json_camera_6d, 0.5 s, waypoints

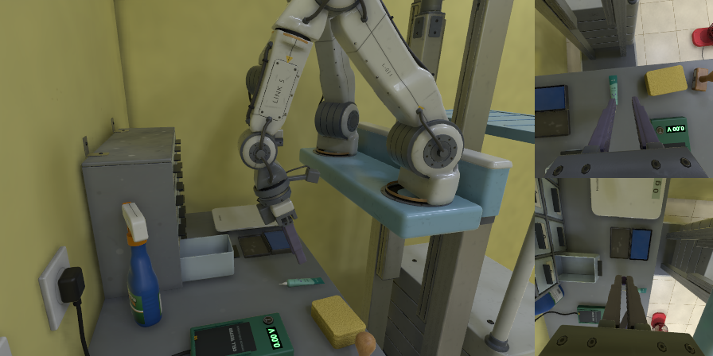R -7 17 792, 0 95 31, 98 -6 21, 8. L 63 156 677, 34 86 37, 24 30 -92, 29. Camera 461, 1 -95 -31
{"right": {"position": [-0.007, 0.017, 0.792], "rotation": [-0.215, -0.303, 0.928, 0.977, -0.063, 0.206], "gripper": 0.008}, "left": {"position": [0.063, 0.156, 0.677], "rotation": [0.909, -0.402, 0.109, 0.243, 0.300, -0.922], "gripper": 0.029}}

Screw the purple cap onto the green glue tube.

{"right": {"position": [-0.026, -0.023, 0.790], "rotation": [-0.437, -0.280, 0.855, 0.899, -0.131, 0.417], "gripper": 0.000}, "left": {"position": [0.057, 0.189, 0.719], "rotation": [0.891, -0.445, 0.089, 0.242, 0.299, -0.923], "gripper": 0.029}}
